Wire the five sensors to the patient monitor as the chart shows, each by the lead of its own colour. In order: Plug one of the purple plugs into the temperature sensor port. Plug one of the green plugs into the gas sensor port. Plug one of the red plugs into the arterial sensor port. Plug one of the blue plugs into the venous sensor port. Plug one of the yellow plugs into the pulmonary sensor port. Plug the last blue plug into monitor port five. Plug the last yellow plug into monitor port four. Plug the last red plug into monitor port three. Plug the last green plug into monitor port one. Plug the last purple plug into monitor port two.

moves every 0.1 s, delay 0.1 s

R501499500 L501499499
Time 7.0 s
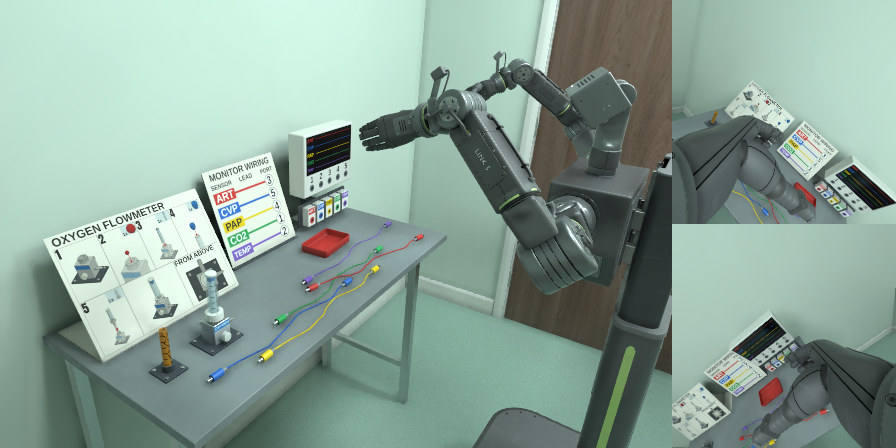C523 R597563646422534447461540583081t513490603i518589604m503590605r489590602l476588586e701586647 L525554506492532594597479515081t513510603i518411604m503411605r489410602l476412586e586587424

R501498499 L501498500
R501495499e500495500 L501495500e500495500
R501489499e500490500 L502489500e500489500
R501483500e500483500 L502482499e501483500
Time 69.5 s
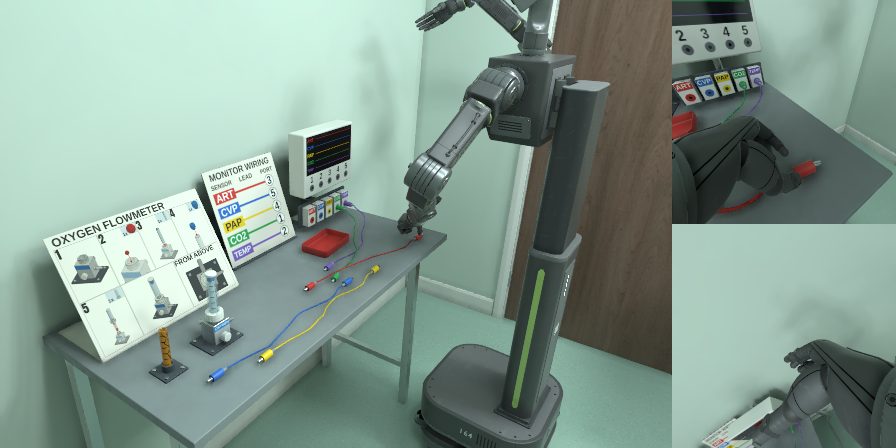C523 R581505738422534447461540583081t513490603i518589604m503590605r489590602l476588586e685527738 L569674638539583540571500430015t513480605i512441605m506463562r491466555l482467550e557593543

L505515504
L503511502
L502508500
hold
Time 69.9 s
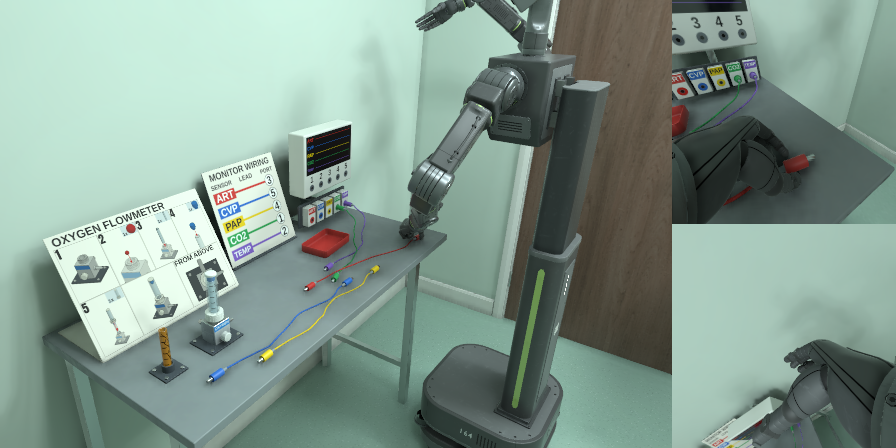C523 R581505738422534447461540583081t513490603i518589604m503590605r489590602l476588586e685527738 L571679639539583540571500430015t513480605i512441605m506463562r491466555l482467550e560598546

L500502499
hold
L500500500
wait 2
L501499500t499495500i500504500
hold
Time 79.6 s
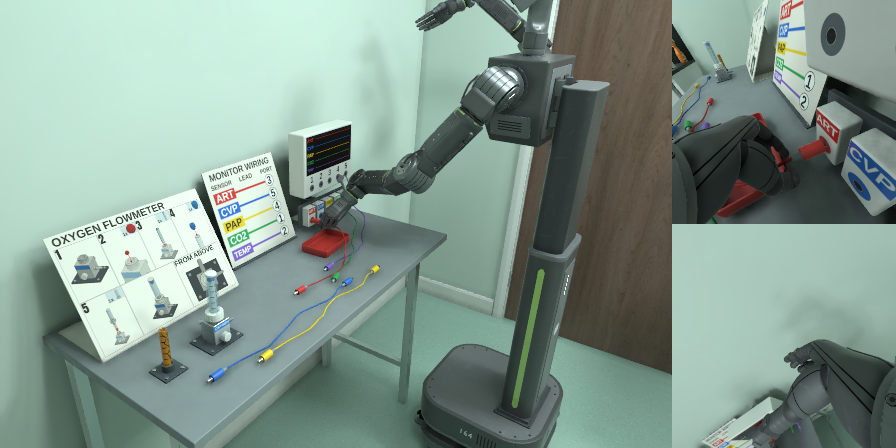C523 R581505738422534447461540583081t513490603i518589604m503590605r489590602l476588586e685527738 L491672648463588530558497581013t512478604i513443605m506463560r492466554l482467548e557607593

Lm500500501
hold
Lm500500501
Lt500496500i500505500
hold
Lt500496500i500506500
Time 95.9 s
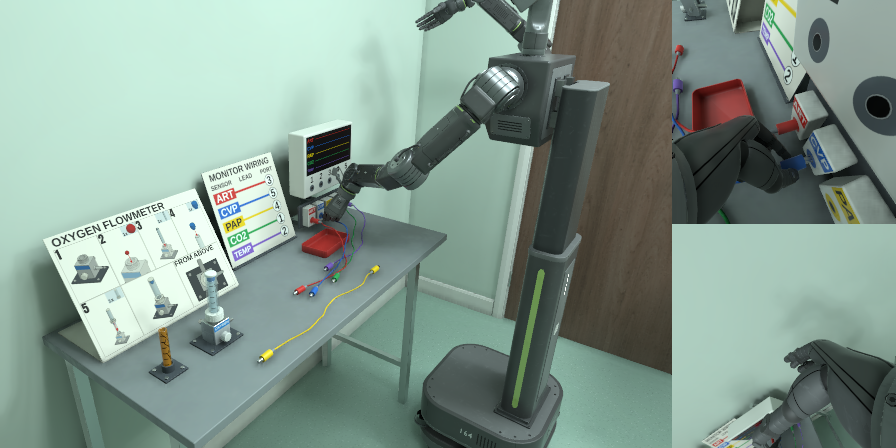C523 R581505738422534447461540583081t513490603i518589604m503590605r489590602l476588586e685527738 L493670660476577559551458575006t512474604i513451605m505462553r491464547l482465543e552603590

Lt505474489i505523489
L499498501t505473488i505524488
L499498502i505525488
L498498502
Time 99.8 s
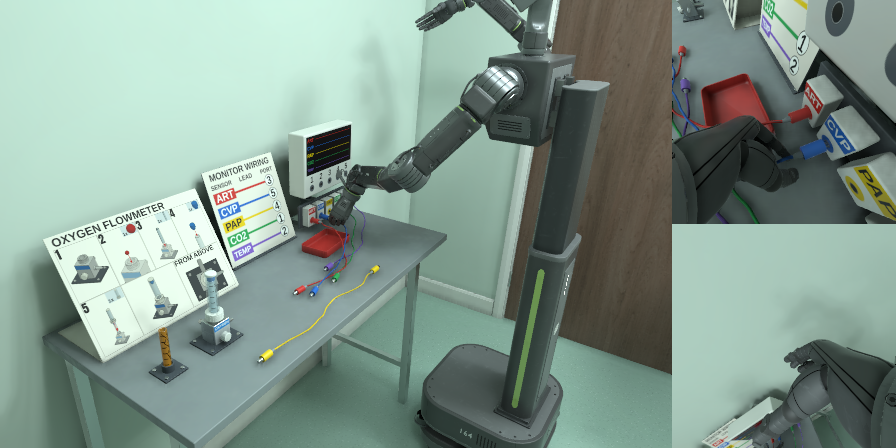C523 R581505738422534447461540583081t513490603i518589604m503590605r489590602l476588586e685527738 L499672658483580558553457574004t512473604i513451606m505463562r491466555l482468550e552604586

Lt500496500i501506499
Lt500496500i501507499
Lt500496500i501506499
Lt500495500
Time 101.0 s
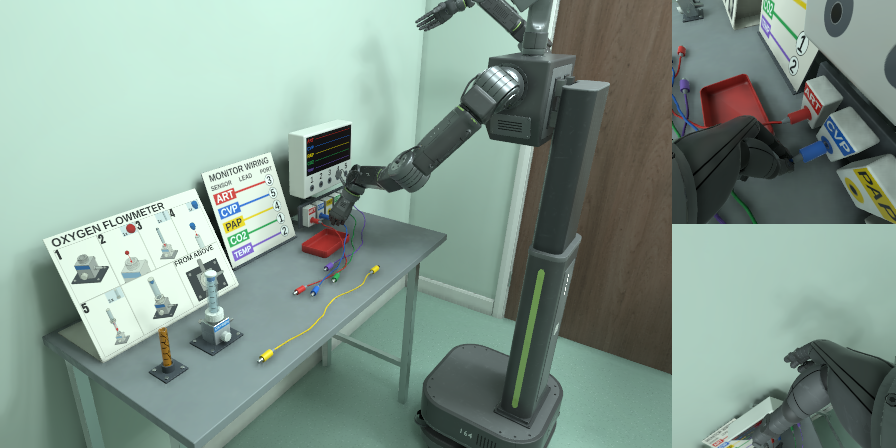C523 R581505738422534447461540583081t513490603i518589604m503590605r489590602l476588586e685527738 L499672658483580558553457574000t511463605i516458605m505463560r491466554l482467549e552604587

L496499504t506479490r500500498l500500498
L495499505t507482492i504520490m500500497r500500498
L493499507t508480490i504522488r500500498l500500498
L491500507t508479491m500500497r500500498
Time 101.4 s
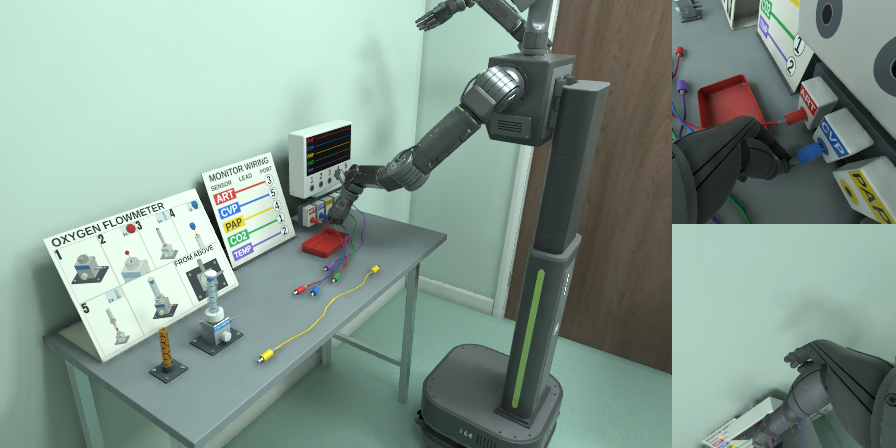C523 R581505738422534447461540583081t513490603i518589604m503590605r489590602l476588586e685527738 L498672659483580558552458574000t506460603i514460604m505463557r492466551l482467546e552603589

L490499508r500500498l500499498
L489499509m500500498r500499498
L489498510m500500498r500499498l500499498
L488497510m500500498
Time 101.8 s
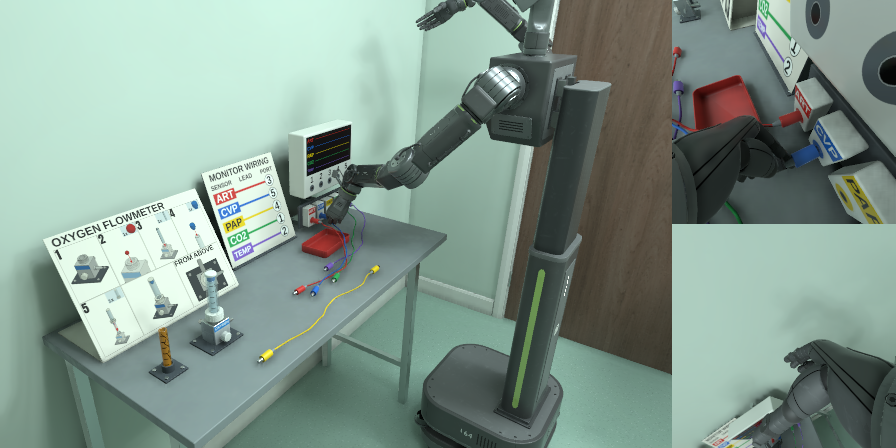C523 R581505737422534447461540583081t513490603i518589604m503590605r489590602l476588586e685527738 L496673660483580557552458574000t505456601i515462604m505461555r492465549l482466544e552603592

L490497509r500499499l500499499
L491495509
Lr500499499
Lt511485494
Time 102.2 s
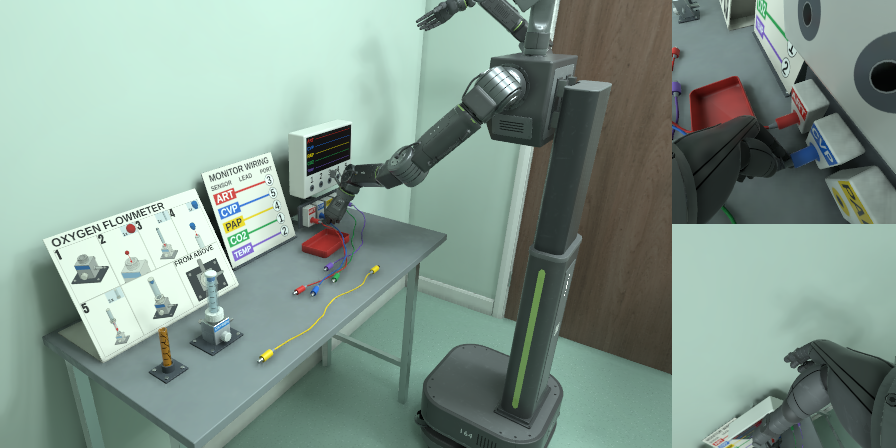C523 R581504737422534447461539583081t513490603i518589604m503590605r489590602l476588586e685527738 L495673661484580557552458574000t504455601i515461604m505460555r492464547l481465543e552602594

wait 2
L492495508t511489495i504517491m500501500l500500501
L493495507t510503501i501503498m500502502r500502502l501502502
L494496506t508519504i499487501m500503505r500501505l500501504
L496497504t507525504i498482501r500501507l500501504
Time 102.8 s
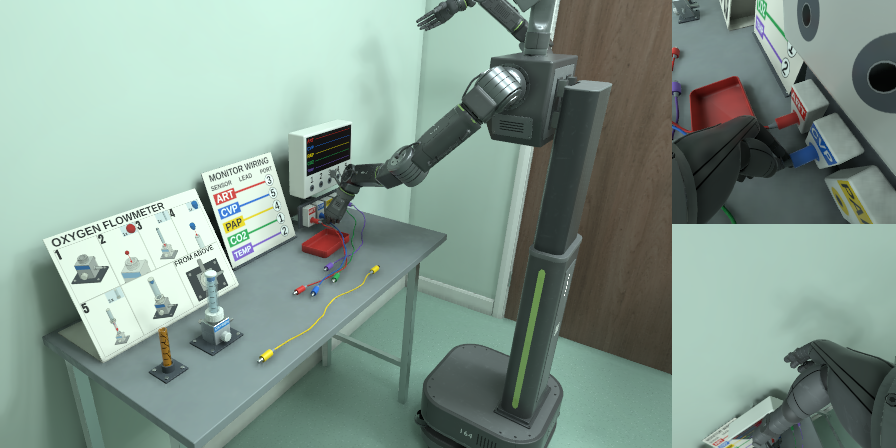C523 R581504737422534447461539583081t513490603i518589604m503590605r489590602l476588586e685527738 L495673661484580557552458574000t503455600i515460604m505460555r492465547l482465543e552602594

L498497502t509528505i498481501r500501506
L503498501t514527504i499490500m500500502
L507500495t510512501i500497500l501501503
L509497490500501501500t503500500
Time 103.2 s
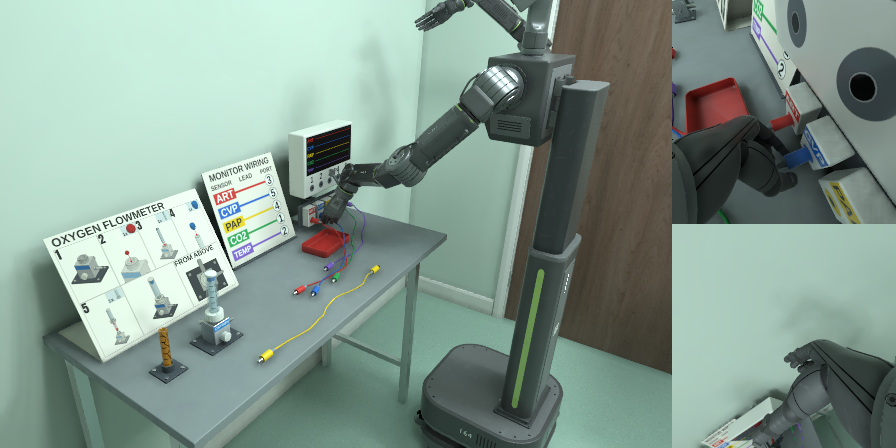C523 R580505738422534447461540583081t513490603i518589604m503590605r489590602l476588586e685527738 L493672662483580558553457573013t509478604i513442605m505463560r492466554l481466547e551602594

L509493487500504502500t500495500i500501500m500500501
L509488485500506502500t498495500e495498474
L511483485500511503500m500501501
L514477485501515504500
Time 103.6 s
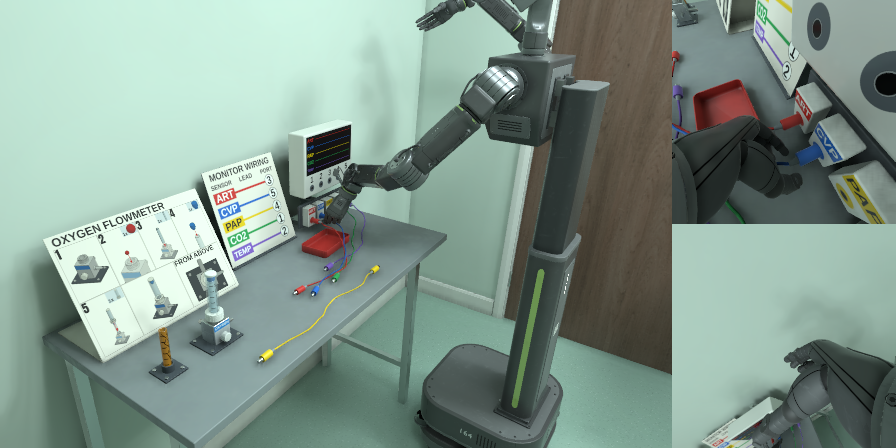C523 R581505738422534447461540583081t513490603i518589604m503590605r489590602l476588586e685527738 L496671658484580558556459572016t513480604i513441605m505463561r492467555l482467550e551603587

L517475479501521506500
L520476469501526508500
L521481454501530510500
L521487441501532510500e500466423
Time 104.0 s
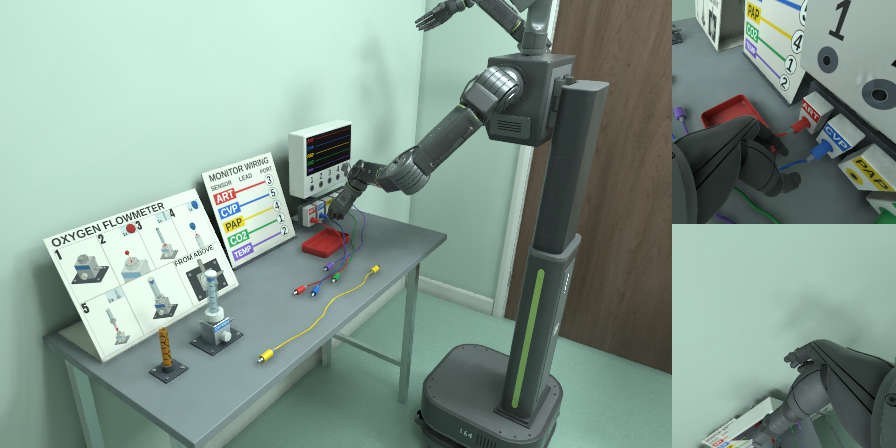C523 R581505738422534447461540583081t513490603i518589604m503590605r489590602l476588586e685527738 L500664653490579561569461561014t513479604i513442605m505463562r492467555l482467550e550600571

L521493431501533510500e503457423
L520496426501533510500e505450428
L520499424501534510500
L519501424501534511500
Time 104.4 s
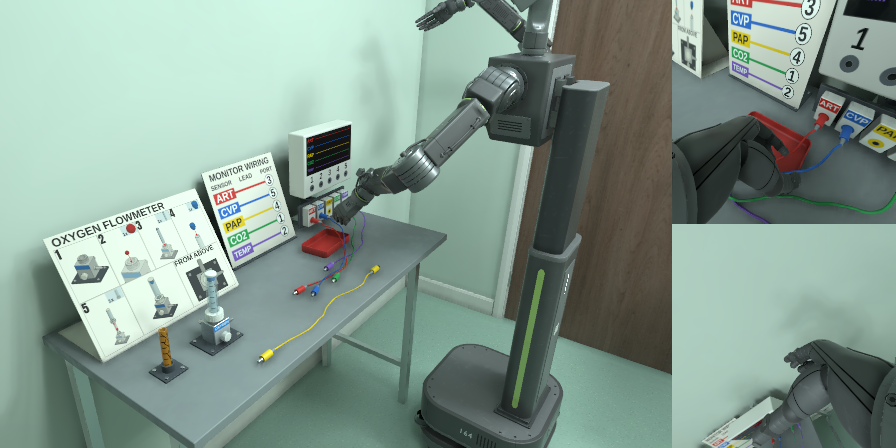C523 R581505738422534447461540583081t513490603i518589604m503590605r489590602l476588586e685527738 L507660634503578563590471532014t513479604i513442605m505463562r492467555l482467550e550588546

L519503426501533510500
L519505429501532510500
L519506435500530509500
L519508439500528508500
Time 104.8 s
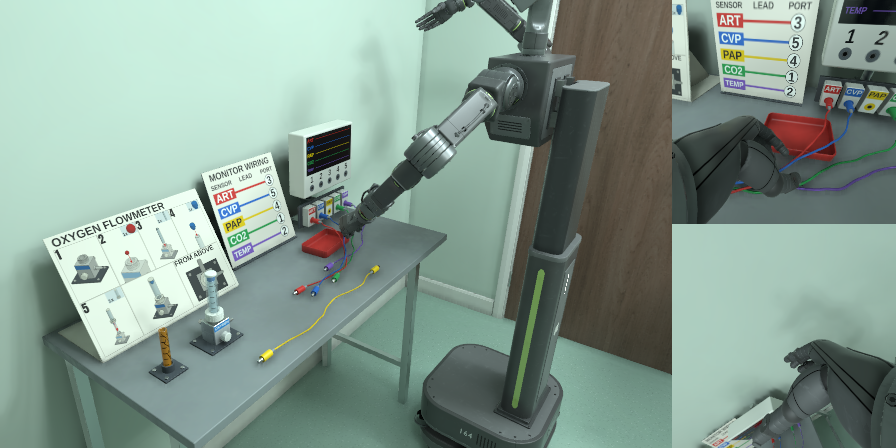C523 R581505738422534447461540583081t513490603i518589604m503590605r489590602l476588586e685527738 L514660607517578560598485491014t513479604i513442605m505463562r492467555l482467550e555574529

L517508440499526507500
L515508438499525508500
L514507440500524508500
L513505451501520507500
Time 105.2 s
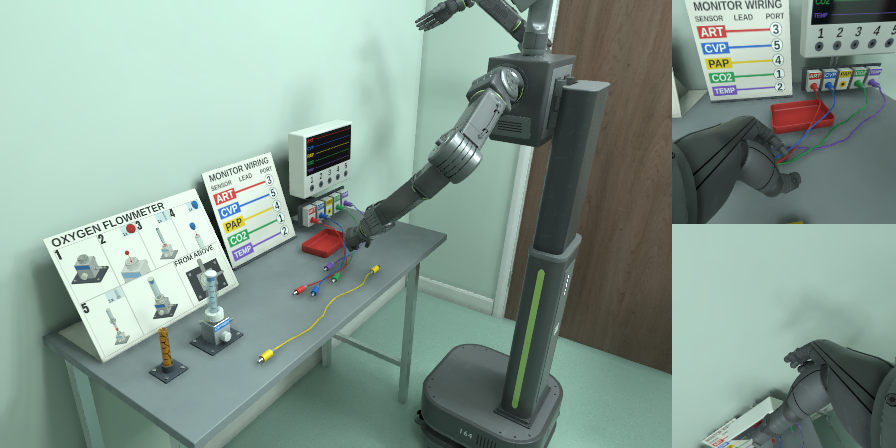C523 R581505738422534447461540583081t513490603i518589604m503590605r489590602l476588586e685527738 L520663587528581552592493460014t513479604i513442605m505463562r492467555l482467550e568575520

L510503465501514505500
L506502481500508503500
L503501492
hold
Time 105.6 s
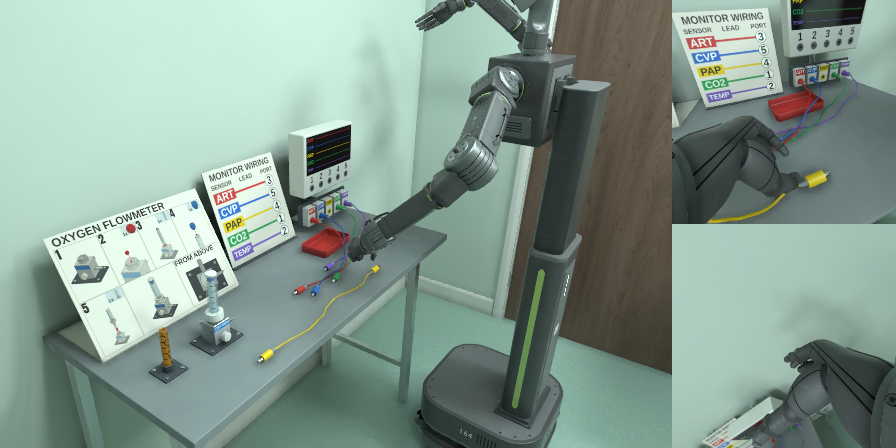C523 R581505737422534447461540583081t513490603i518589604m503590605r489590602l476588586e685527738 L523665574532582547583499444014t512479604i513442605m505463562r492467555l482467550e575578518

hold
hold
hold
hold
hold
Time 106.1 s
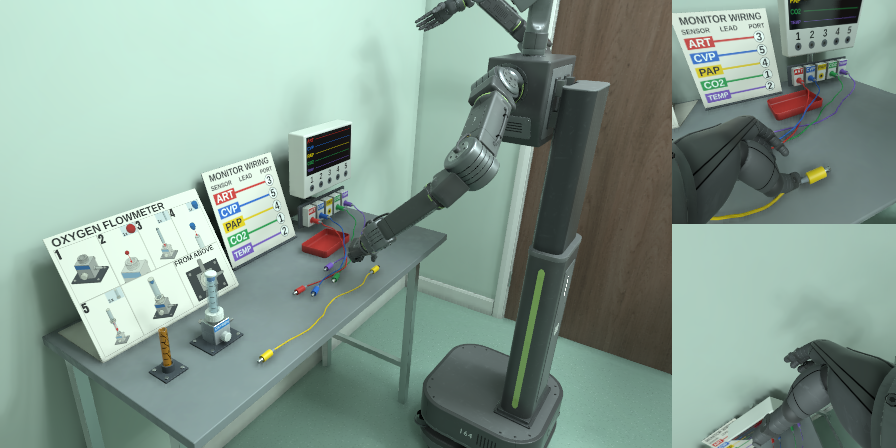C523 R581505738422534447461540583081t513490603i518589604m503590605r489590602l476588586e685527738 L523665573532583546582500443014t512479604i513442605m505463562r492467555l482467550e575578518

L501499501
hold
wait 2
L503503502
L505507505
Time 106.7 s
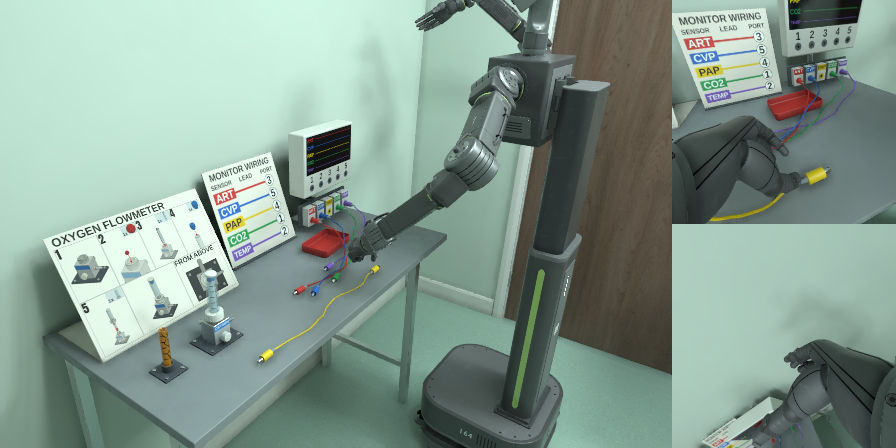C523 R580505738422534447461540583081t513490603i518589604m503590605r489590602l476588586e685527738 L524665573532583546582500443014t512479604i513442605m505463562r492467555l482467550e575577518

L508514509
L509518512500499500500
L511522513
L511523513500499501500e509523510
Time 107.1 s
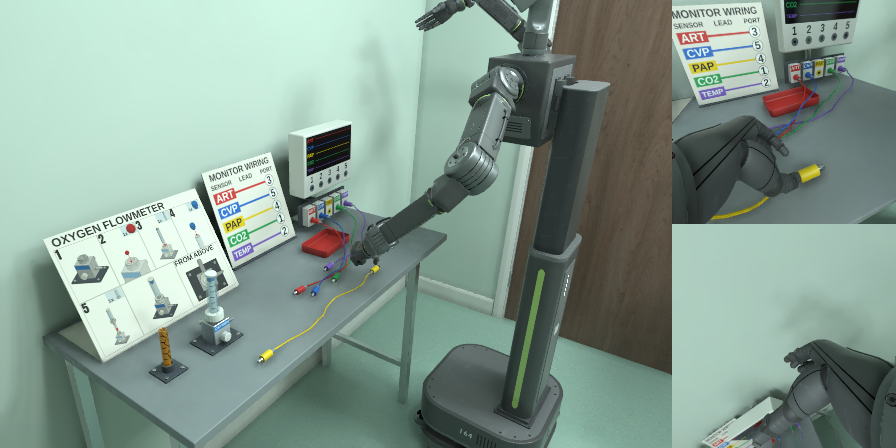C523 R580505738422534447461540583081t513490603i518589604m503590605r489590602l476588586e685527738 L526670576532583546582499443014t512479604i513442605m505463562r492467555l482467550e576581519

L509521511
L506518508
L504514505
L503511503
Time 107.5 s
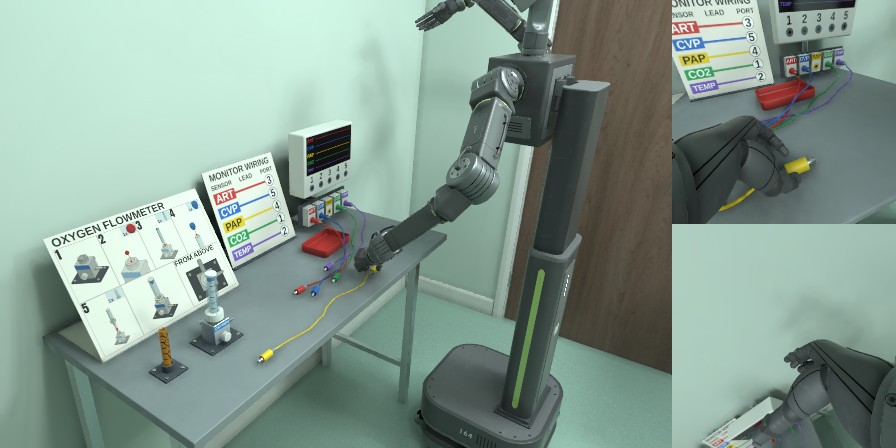C523 R581505738422534447461540583081t513490603i518589604m503590605r489590602l476588586e685527738 L528677580531583546583500444014t512479604i513442605m505463562r492467555l482467550e578588523

L502507501
L501504500
hold
hold
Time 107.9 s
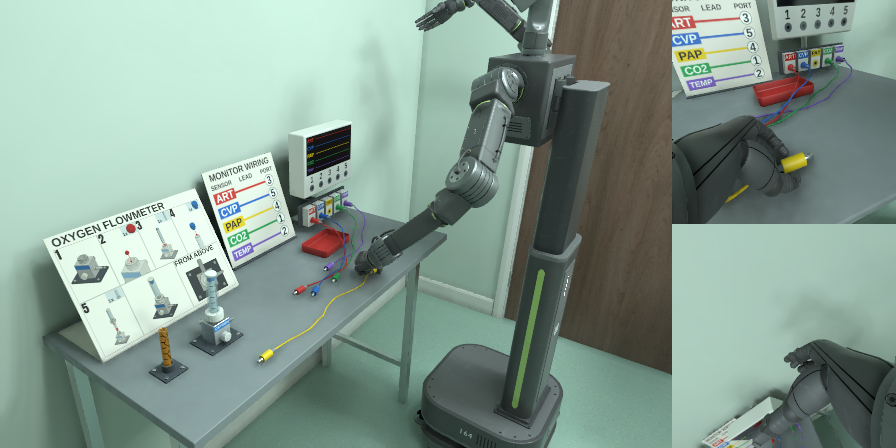C523 R580505738422534447461540583081t513490603i518589604m503590605r489590602l476588586e685527738 L529679580531583546583500444014t512479604i513442605m505463562r492467555l482467550e579590524

L501500499
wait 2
Lt500501501
hold
Lt500496500i500504500
L501499501t500495500
Li500504500
L502499502t499495500i500504500
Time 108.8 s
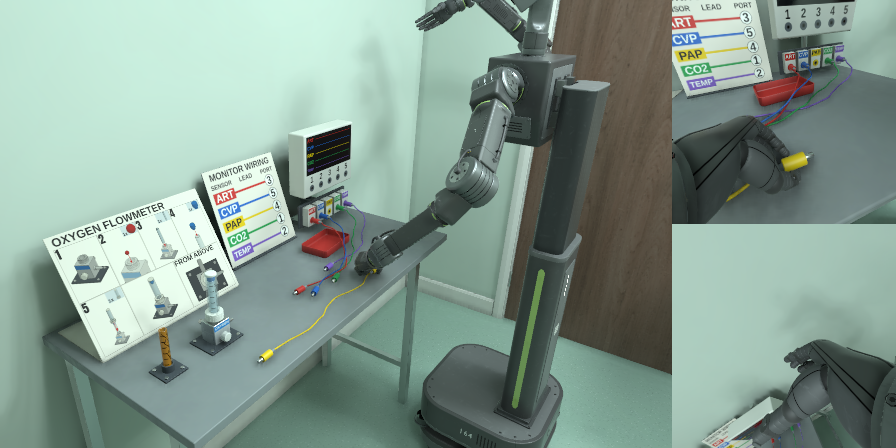C523 R581505738422534447461540583081t513490603i518589604m503590605r489590602l476588586e685527738 L529679580531583546583500444010t513476605i513444605m505464562r492467555l482467550e579590524

Lt499495500i500504500
L502499502t500499500
L502498501500499500500t500495498i500506498
L501495501500498499500t501489496i501511496m500500498r500500498l500500498
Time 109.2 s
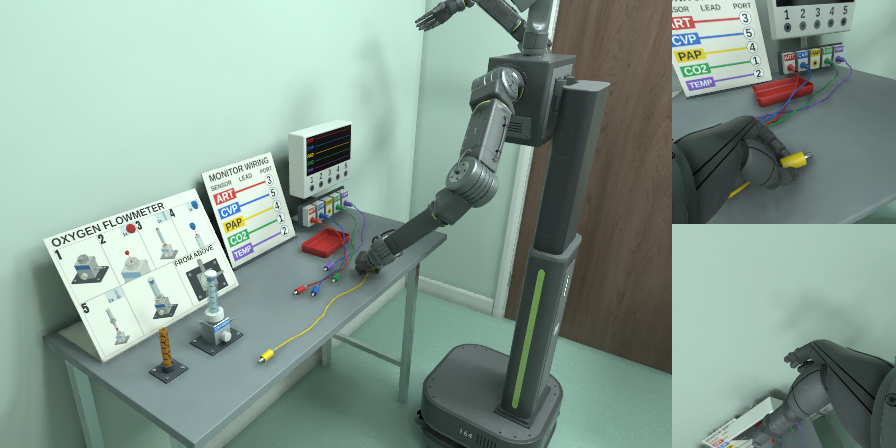C523 R581505738422534447461540583081t513490603i518589604m503590605r489590602l476588586e685527738 L529679581531583546583500444006t513473605i513446606m505464562r492467555l482467550e579590524

L501489501500495498500m500500497
L500482503501492498500t501494498i501505498r500500497l501500498
L498476511501488496500m500500497l501500498
L496473523501483494500r500500498
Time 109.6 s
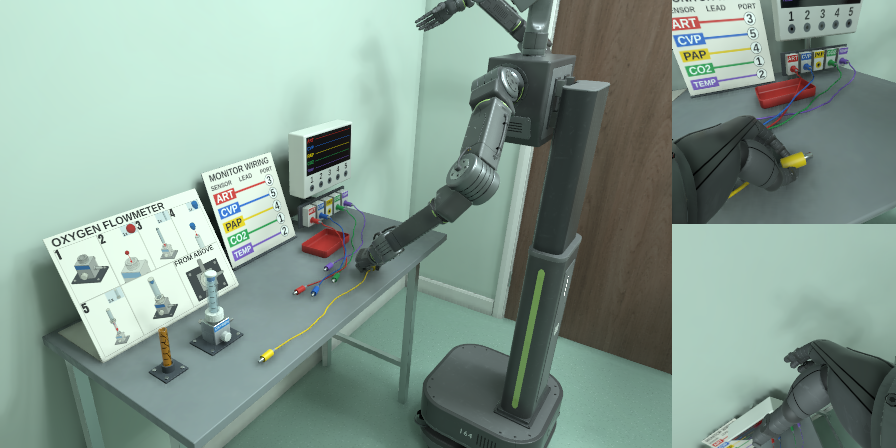C523 R580505738422534447461540583081t513490603i518589604m503590605r489590602l476588586e685527738 L529676581530582548585499448005t513473604i513448605m505463559r492467553l482467548e579587522

L494471538501477493500t501493498i501506498m500500497r500500498l500500498
L492471550502473491500t501492498i501508498r500500498l500500498
L491473558502470491500t501490497i501509497m500500498r500500498
L489476560501468490500t501489497i501511497m500500498r500499498l500499498
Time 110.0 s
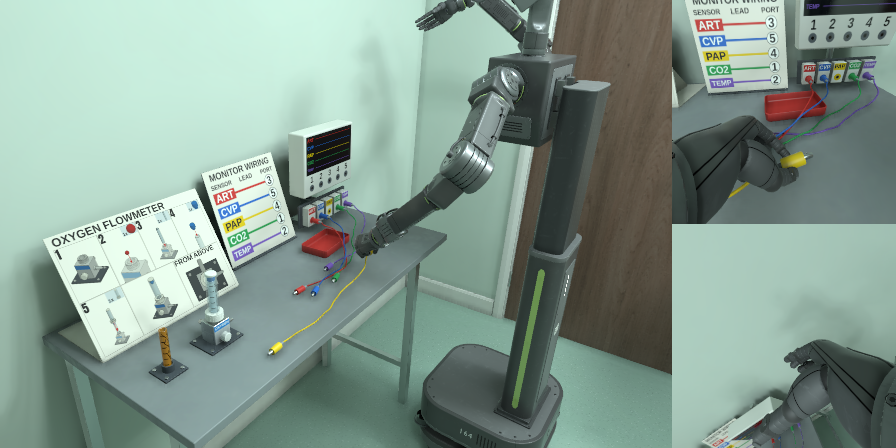C523 R581505738422534447461540583081t513490603i518589604m503590605r489590602l476588586e685527738 L527667592524580555595493469005t513473604i513447605m505463556r492467551l482467546e572579520

L489482561500467490500t501488496i502512496m500500498
L490489562500467489500t501486496i502513496m500499498
L491496565500468489500r499499499l500499499
L491500567501469489500
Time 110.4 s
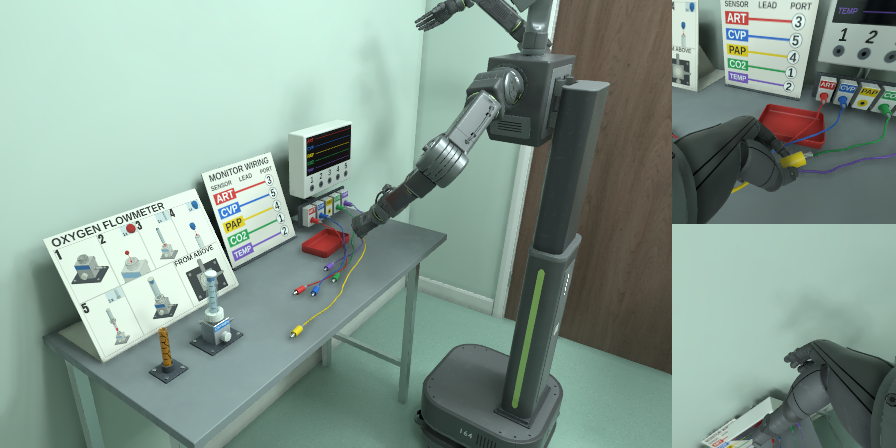C523 R580505738422534447461540583081t513490603i518589604m503590605r489590602l476588586e685527738 L522661614511577563598482506004t513472604i513448605m505463554r492466549l482466544e561581529

L490503569501469489500t502487495i502514495r500499499e501560565
L489504570501468490500e503556575
L488504570500468490500
L489504569500468490500
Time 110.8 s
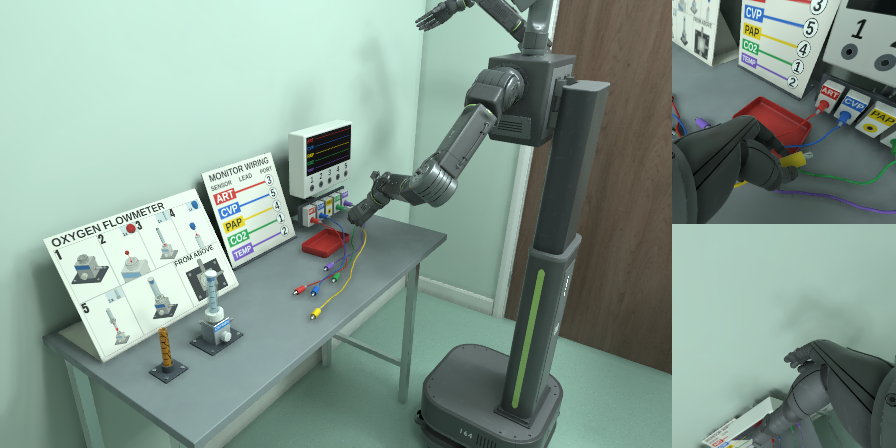C523 R581505738422534447461540583081t513490603i518589604m503590605r489590602l476588586e685527738 L518662636497575566586469540004t513472604i513447605m505462553r492465548l482465543e561600548

L488505564500471491500r499499499
L488508555501474492500
L487512543501480494500
L486516530500486496500
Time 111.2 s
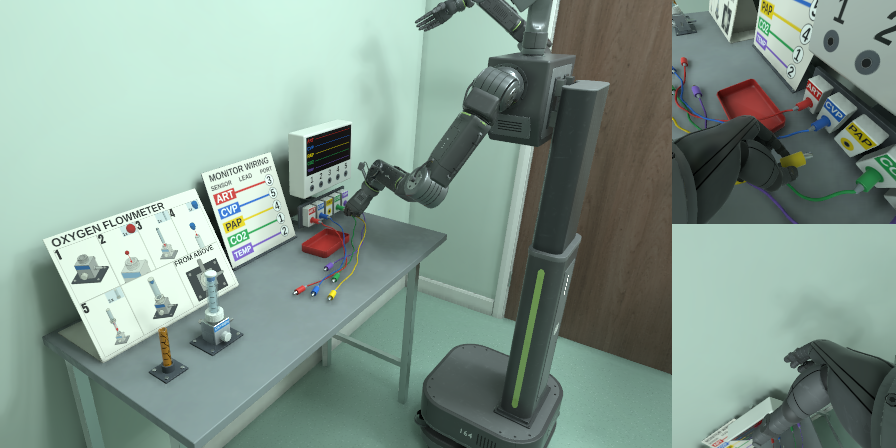C523 R581505738422534447461540583081t513490603i518589604m503590605r489590602l476588586e685527738 L513664659483576563564460565004t513472604i513448605m505462553r491464547l482465543e563612577

L486517518500491498500
L486514510
L489510506500497500500
L492505504
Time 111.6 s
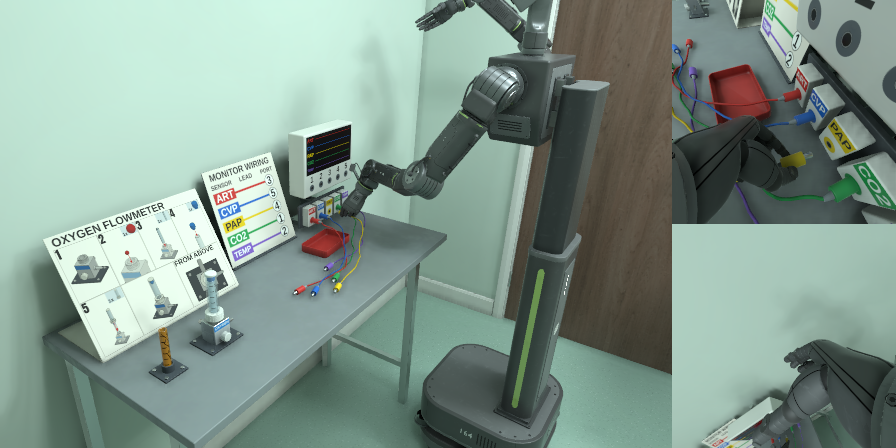C523 R581505738422534447461540583081t513490603i518589604m503590605r489590602l476588586e685527738 L508669668478577560554458573004t513472604i513448605m505462553r491464547l482465543e563611592

L494502502t501489497i502512497e494496508
L496500501t501494498i501507498
L497500500t501495499i501506499
Li501506498m500500501r500500501l500500501
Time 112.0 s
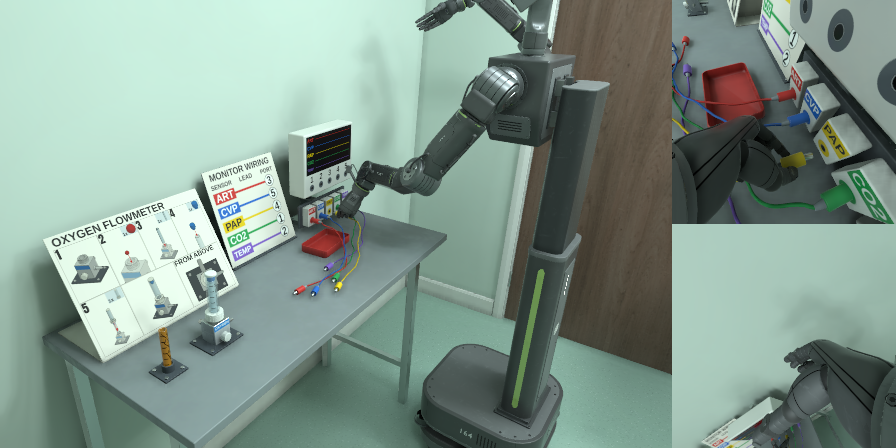C523 R581505738422534447461540583081t513490603i518589604m503590605r489590602l476588586e685527738 L506670669477577560553458574005t513472604i513447605m505462553r491464547l482465543e562610595

hold
hold
L500499498
hold
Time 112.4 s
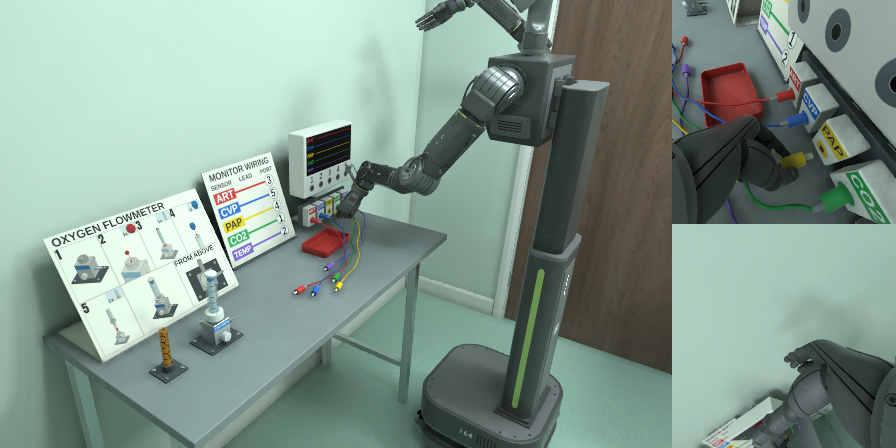C523 R581505738422534447461540583081t513490603i518589604m503590605r489590602l476588586e685527738 L505670669477577560553458574005t513473604i513447605m505462554r491464548l482465544e562610595

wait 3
L500499498
hold
hold
L500499498
hold
hold
L499499500
L497499501500499500500
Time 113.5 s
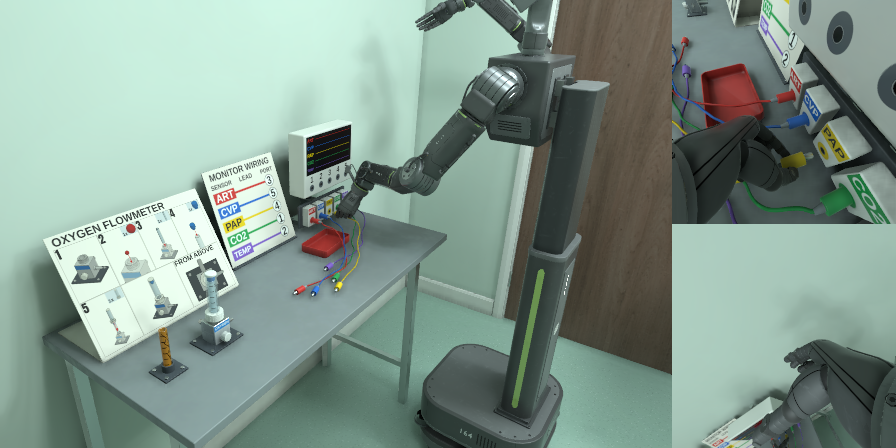C523 R581505738422534447461540583081t513490603i518589604m503590605r489590602l476588586e685527738 L505670669477577560553458574005t513473604i513447605m505462554r491464548l482465544e562610595

L495499503
L494499504501498500500
L494499504
L494499504
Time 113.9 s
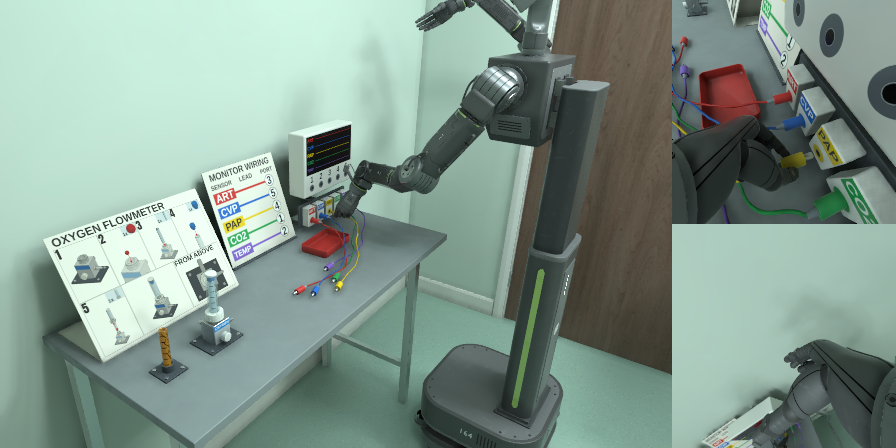C523 R581505738422534447461540583081t513490603i518589604m503590605r489590602l476588586e685527738 L503670670477577560552458575005t513473604i513447605m505462554r491464548l482465544e561609597

L495498503
L496499502
L497499501
hold
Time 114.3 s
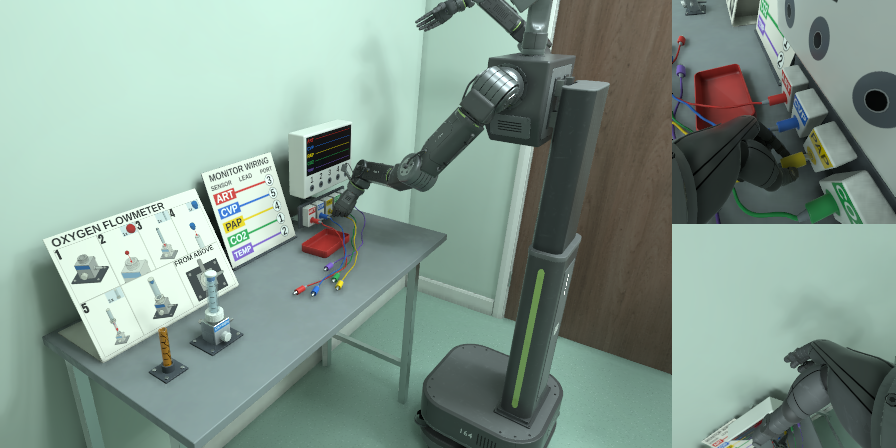C523 R581505738422534447461540583081t513490603i518589604m503590605r489590602l476588586e685527738 L502670671476577560551458575005t513473604i513447605m505462554r491464548l482465544e561608599

hold
L499499500
hold
Lt502493498m500500501
Lt502492498i501508498
Lt503490497i502510497m500500499l500500499
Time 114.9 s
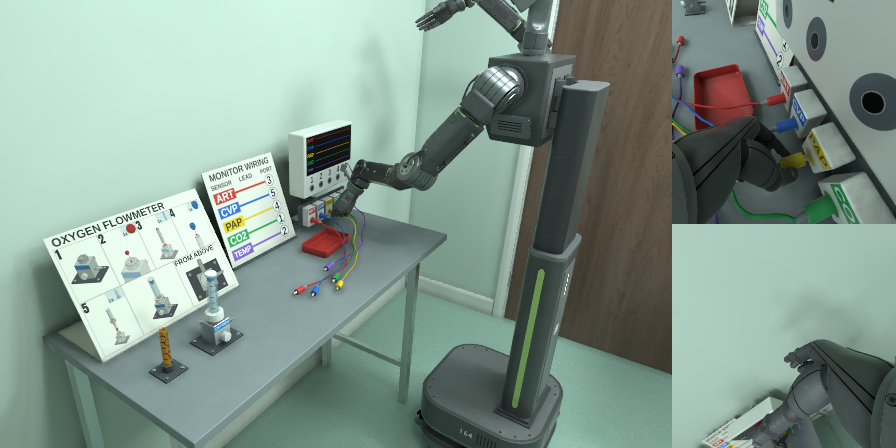C523 R581505738422534447461540583081t513490603i518589604m503590605r489590602l476588586e685527738 L501670672476577560551458575005t512473604i513447605m505462554r491464548l482465544e561608600

Lt504484494i503516494m500500499
Lt504477490i504523490
L500499500t504476489i504524489r500500499
L499498501i504525489
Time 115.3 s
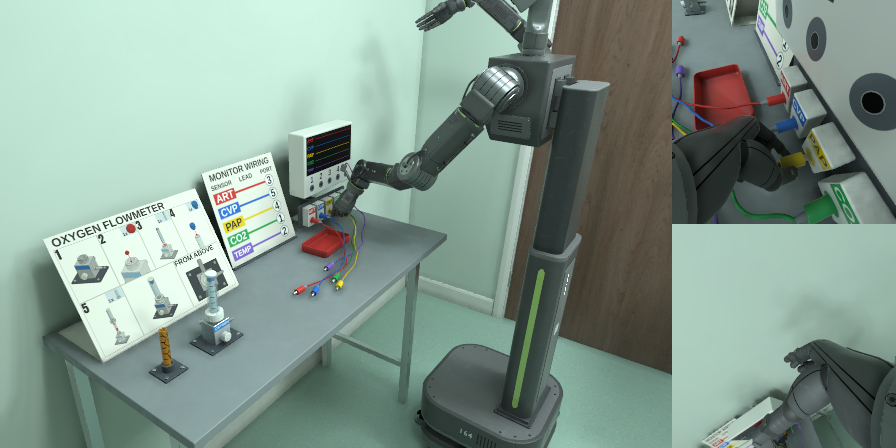C523 R581505738422534447461540583081t513490603i518589604m503590605r489590602l476588586e685527738 L501670672476577560551458575004t513471604i514448605m505462553r491464548l481465543e560608600

L499498502t504477490m500500499
L498498503
L497499503500500501500
L496499503
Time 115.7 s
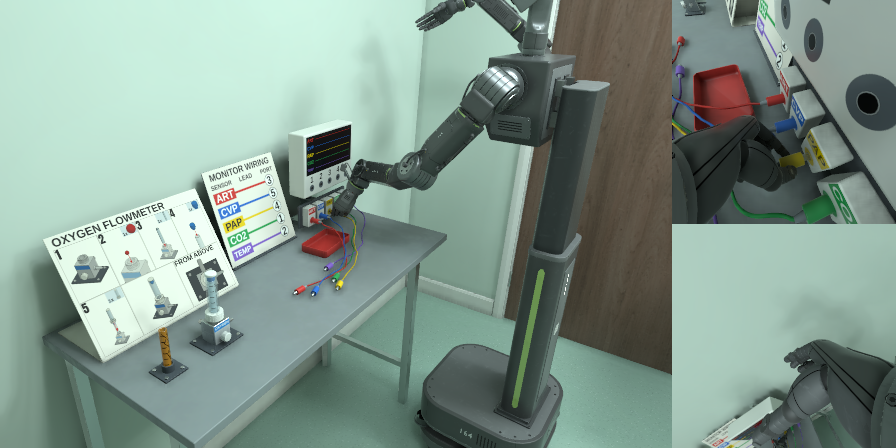C523 R581505738422534447461540583081t513490603i518589604m503590605r489590602l476588586e685527738 L501670672476577560551458575003t512471604i513447605m505462553r491464547l481465543e560608601

L496499503
L496499503
L496499503
hold
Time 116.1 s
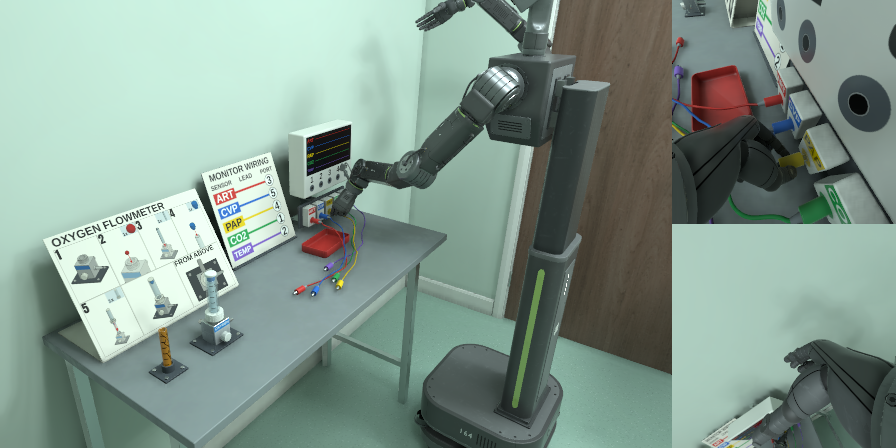C523 R581505738422534447461540583081t513490603i518589604m503590605r489590602l476588586e685527738 L500670673476577559551458575003t511470604i513447605m505462552r491464547l481465543e560607602

hold
Lt507478490i505525488
hold
hold
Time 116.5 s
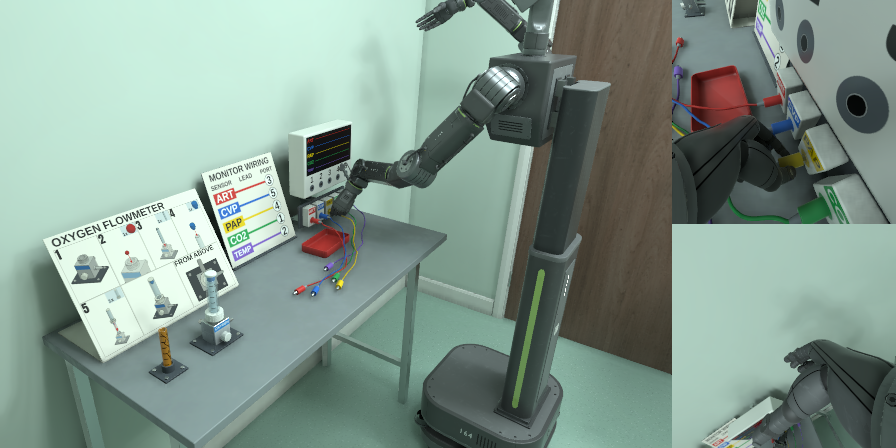C523 R581505738422534447461540583081t513490603i518589604m503590605r489590602l476588586e685527738 L500670673476577559551458575003t511470603i513447605m505462552r491464547l481465543e560607603

L498499502t505483493i503519492
L499499501t502494498i501507498
Lt500501500i500499500
Lt500502500
L500499500t500502500i500499500
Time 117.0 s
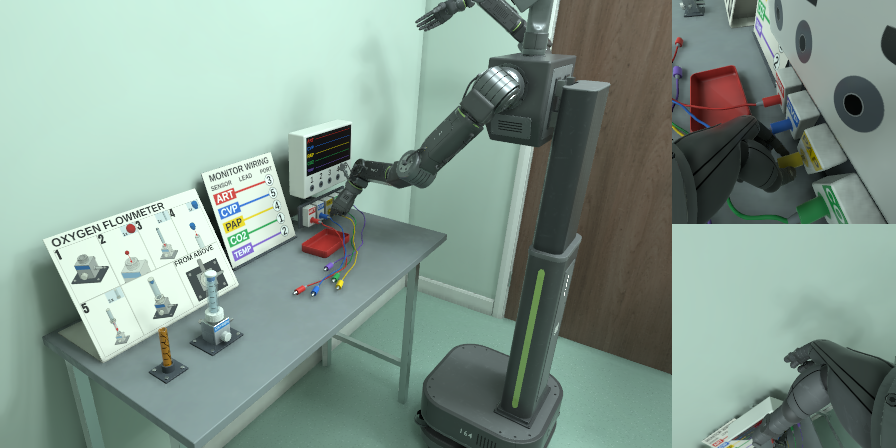C523 R581505738422534447461540583081t513490603i518589604m503590605r489590602l476588586e685527738 L500670673476577559551458575005t511471603i513445605m505462552r491464547l481465543e560607603

L502499498t500502500i500499500
L505499496500500499500t500503500i500498500
L507501494499501498500
L510503492499502498500
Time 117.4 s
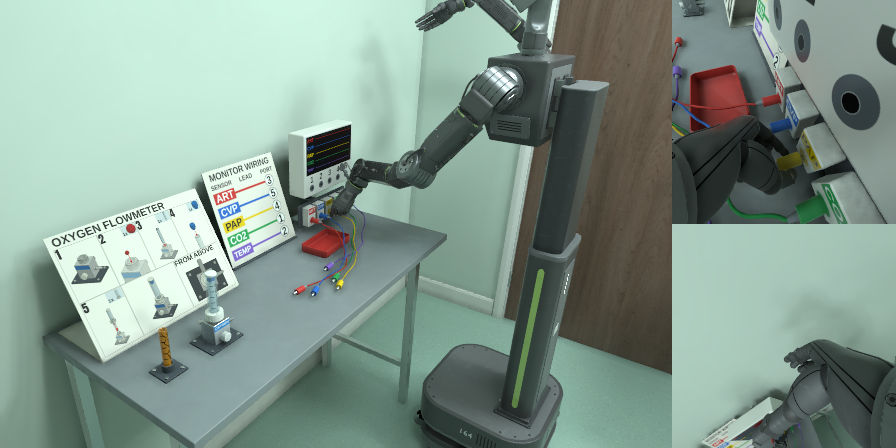C523 R581505738422534447461540583081t513490603i518589604m503590605r489590602l476588586e685527738 L500670673476577559551458575009t510474603i512443605m505462552r491464547l481465543e560607602

L511504491498503497500
L513504490498503497500t501502501i500501500m500501502r500500501l500500501
L513504490498503496500t501503501m500501506r500501504l501502502
L511504491498502497500t501502501m500502506r500501503l501502504
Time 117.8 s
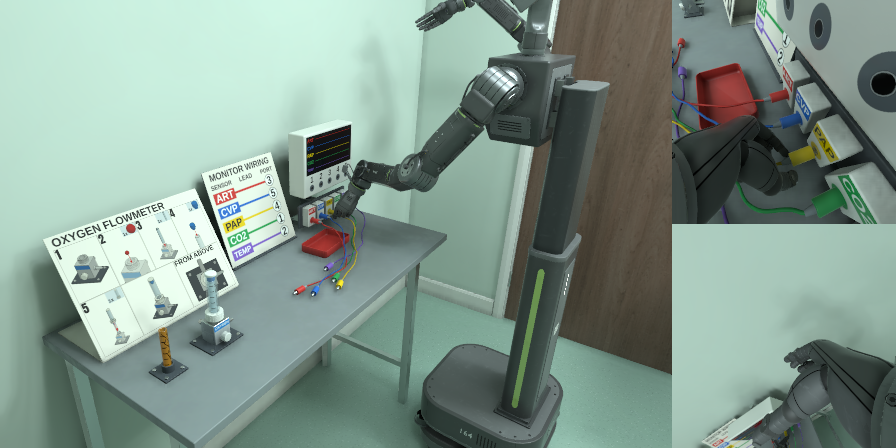C523 R581505738422534447461540583081t513490603i518589604m503590605r489590602l476588586e685527738 L504671670480579558552458574011t511476604i512443605m505463554r491464548l481465543e561609599

L507502493t501501500m500500503r500501505
L504501496499501499500t501501500m500500502r500501504
Lm500500502r500501504l500500501
Lm500500502r500500502l500500501
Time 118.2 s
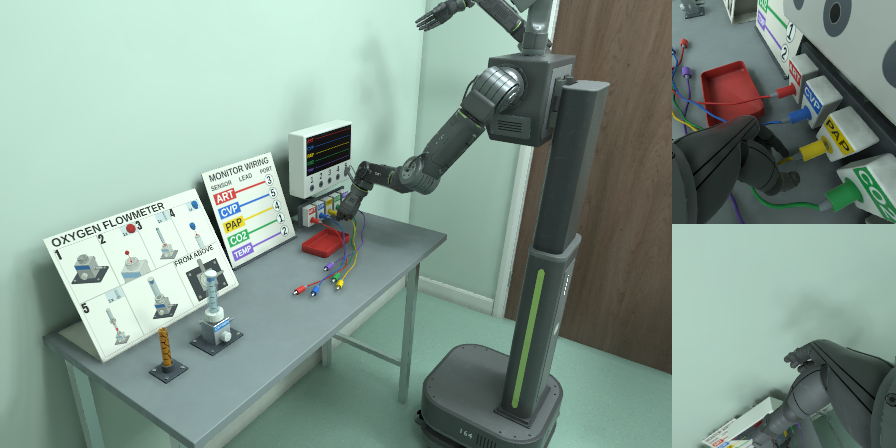C523 R581505738422534447461540583081t513490603i518589604m503590605r489590602l476588586e685527738 L507672669483580557553458574012t512478604i512443605m505464559r491466554l482467547e562610597

Lm500500502l500500501
Ll501500501
Lm500500502l501500501
Lt500495500i500505500m500499502l500500502
Ll500500502
Li500506500
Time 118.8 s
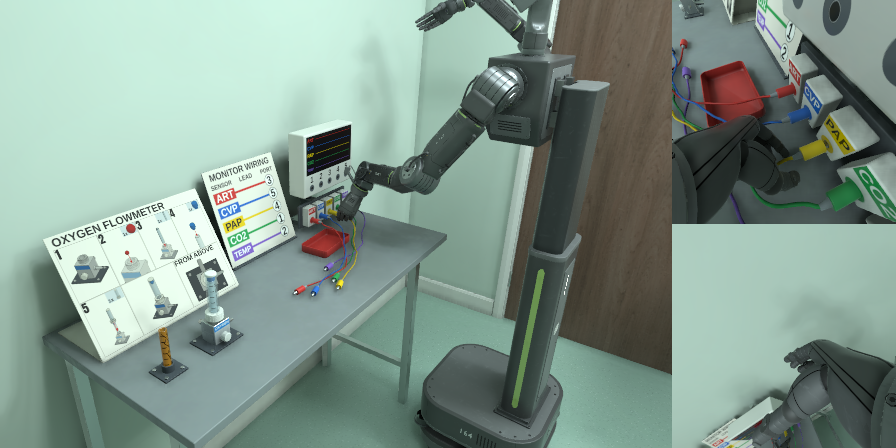C523 R581505738422534447461540583081t513490603i518589604m503590605r489590602l476588586e685527738 L507672669483580557553458574009t512476604i512445605m505464562r491466555l482467549e562610597

Lt501496500i501506500
Lt501496500i501506500
Lt500496500i501506500
Lt500496500i501506500
